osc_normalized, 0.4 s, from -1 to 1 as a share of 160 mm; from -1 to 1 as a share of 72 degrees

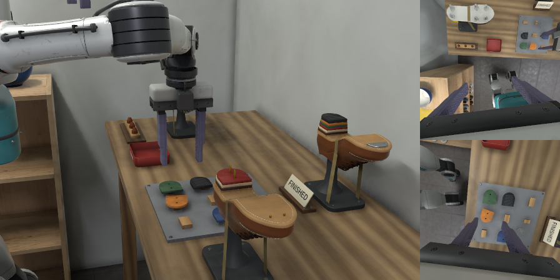R 453 -206 118, 0 0 -100, 98 -19 0, 69. L 336 161 430, 0 0 -100, 0 -100 0, 128. Camera 29 -1131 531, 44 83 -34, 88 -47 2

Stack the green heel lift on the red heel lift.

[0.004, 0.360, -0.335, 0.000, 0.000, 0.000, -0.07, 0.000, 0.000, 0.000, 0.000, 0.000, 0.000, -1.00]
